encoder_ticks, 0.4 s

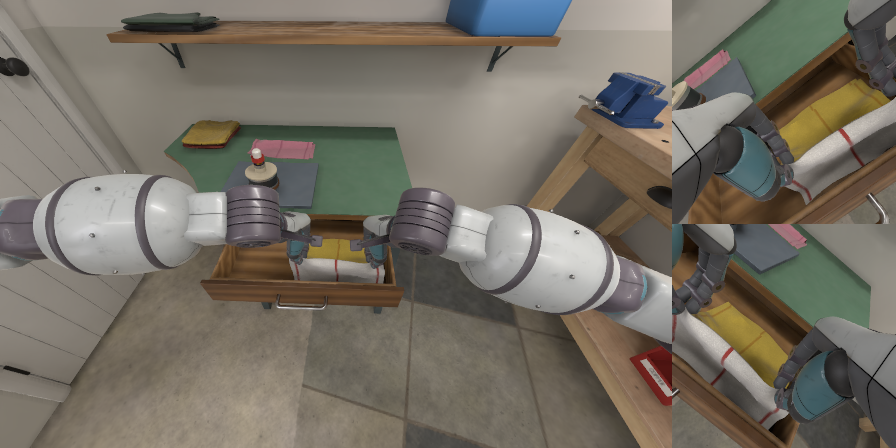R joints 90 46 -67 132 39 -89 66, 609 -79 749, -8 -1 -100, 98 16 -8, 0, tips 22 52 151, 30 69 154, 6 68 153. L joints 111 52 -91 132 43 -78 78, 616 108 746, -7 1 -100, -99 11 7, 0, tips 22 -51 150, 30 -70 154, 7 -69 153. Torso joints 288. Base. Head 2 46. Camera 256 3 1238, 69 2 -72, 3 -100 0
3068,2575,1286,3545,2487,1033,2795,0,22,52,151,30,69,154,6,68,153,3308,2641,1014,3544,2533,1157,2933,0,22,-51,150,30,-70,154,7,-69,153,288,0,0,2048,2071,2571

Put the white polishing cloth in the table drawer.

3062,2563,1280,3499,2489,1054,2771,0,24,68,144,29,56,149,6,65,151,3299,2627,1008,3497,2539,1184,2912,0,23,-66,145,30,-58,149,7,-65,151,288,0,0,2048,2070,2571
